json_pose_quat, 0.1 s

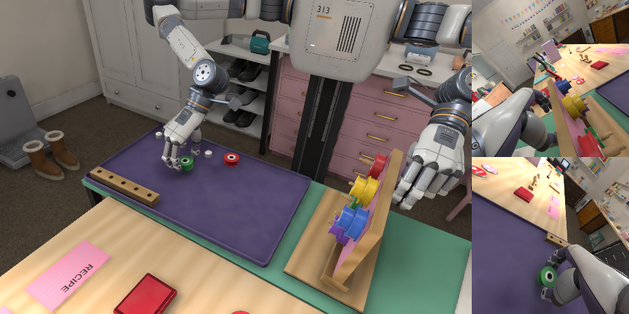R 564 -240 38, 0 0 -100, 95 -31 0, 35, tips 15 21 124, 24 72 125, 6 72 125, -10 40 58, -21 40 53. L 587 237 162, 28 -16 -95, -96 4 -29, 46, tips 15 -16 124, 24 -77 125, 7 -77 125, -10 -40 66, -21 -39 59. Base. Camera 1086 122 535, -73 -31 -60, -43 90 6
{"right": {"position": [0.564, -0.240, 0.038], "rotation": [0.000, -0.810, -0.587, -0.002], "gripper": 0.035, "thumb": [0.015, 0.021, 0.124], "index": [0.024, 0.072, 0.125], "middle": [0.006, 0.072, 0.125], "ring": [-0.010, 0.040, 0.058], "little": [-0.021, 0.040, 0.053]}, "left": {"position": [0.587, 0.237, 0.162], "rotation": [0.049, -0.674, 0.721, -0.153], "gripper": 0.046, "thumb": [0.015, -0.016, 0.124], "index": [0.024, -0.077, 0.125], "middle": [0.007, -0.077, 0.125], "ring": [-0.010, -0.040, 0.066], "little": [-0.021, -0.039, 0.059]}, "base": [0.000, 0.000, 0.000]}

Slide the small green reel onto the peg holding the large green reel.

{"right": {"position": [0.563, -0.225, 0.067], "rotation": [0.035, -0.814, -0.579, -0.022], "gripper": 0.020, "thumb": [0.016, 0.032, 0.122], "index": [0.023, 0.066, 0.124], "middle": [0.006, 0.067, 0.123], "ring": [-0.010, 0.041, 0.057], "little": [-0.021, 0.041, 0.052]}, "left": {"position": [0.587, 0.236, 0.162], "thumb": [0.015, -0.015, 0.125]}}
